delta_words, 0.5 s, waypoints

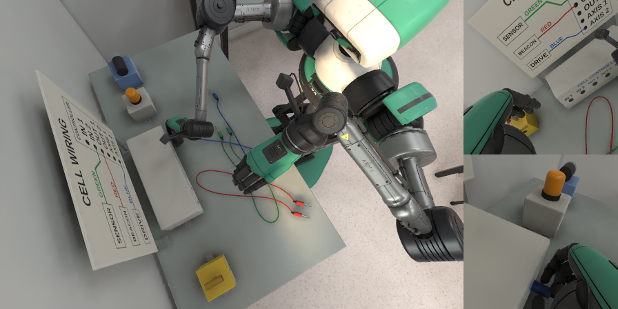R -227 782 323, -33 92 -21, -52 1 86, 8, tips 18 31 107, 18 63 107, 6 43 75, -10 41 65, -22 40 59. L 61 518 144, 0 100 0, 88 0 47, 96, tips 15 12 123, 21 -106 124, 4 -106 125, -13 -107 122, -28 -104 102. Base. Camera 814, 0 95 32, 100 0 0

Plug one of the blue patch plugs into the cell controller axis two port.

R right 4 down 2 away 3 tipaway 0 close 2t500501499i500499501m500501500r500500501l501499501 L right 0
